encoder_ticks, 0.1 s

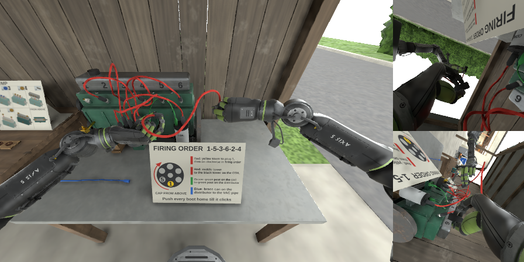R joints 69 57 -59 115 -77 30 85, 520 -88 420, 87 41 -28, -41 91 4, 13, tips 16 32 124, 23 59 125, 6 61 125, -10 43 56, -22 42 51. L joints 28 62 -25 121 -44 31 -1, 470 135 418, 76 -55 34, 42 82 39, 12, tips 16 -33 124, 24 -60 125, 6 -61 126, -10 -43 56, -22 -42 51. Torso joints 401. Base. Head 0 41. Camera 106 0 678, 75 0 -66, 0 -100 0
2835,2700,1380,3361,1172,2386,3012,13,16,32,124,23,59,125,6,61,125,-10,43,56,-22,42,51,2364,2752,1761,3422,1544,2406,2034,12,16,-33,124,24,-60,125,6,-61,126,-10,-43,56,-22,-42,51,401,0,0,2048,2048,2518

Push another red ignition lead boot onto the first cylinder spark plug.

2834,2700,1381,3360,1173,2386,3010,0,21,61,112,21,42,119,5,48,119,-11,43,56,-22,41,51,2367,2751,1758,3421,1543,2406,2035,0,18,-61,112,22,-49,121,5,-43,117,-10,-43,56,-21,-42,51,401,4,58,2048,2048,2518
